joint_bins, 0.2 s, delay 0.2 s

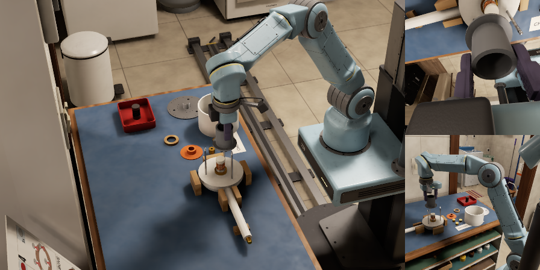R joints -16 27 19 72 -39 100 4, 536 252 1091, 0 1 -100, -2 -100 -1, 45. Torso joints 427. Camera 911 1550 2172, -18 -76 -62, -97 26 -3

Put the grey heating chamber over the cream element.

129 128 128 128 128 127 128 123 128
